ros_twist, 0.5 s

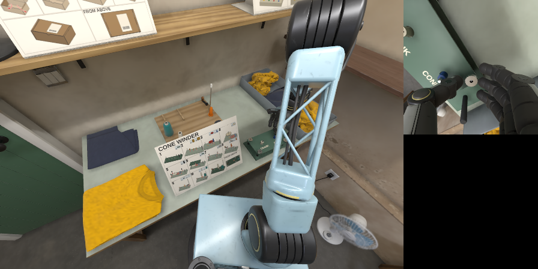R 642 -204 861, 1 0 -100, 100 -9 1, 29, tips 0 -27 176, 30 24 178, 0 25 178, -30 24 178. Base. Camera 13 209 1596, 59 5 -81, 9 -100 0

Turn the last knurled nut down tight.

twist: {linear: {x: -0.002, y: -0.002, z: -0.003}, angular: {x: 0.00, y: 0.00, z: 1.07}}
gripper: {position: 0.007}
thumb: {thumb_x: 0.000, thumb_y: 0.010, thumb_z: 0.000}
index: {index_x: 0.000, index_y: -0.009, index_z: -0.001}
middle: {middle_x: 0.000, middle_y: -0.010, middle_z: -0.001}
ring: {ring_x: 0.000, ring_y: -0.010, ring_z: 0.000}
cmd_vel: {linear: {x: 0.000, y: 0.000}, angular: {z: 0.000}}
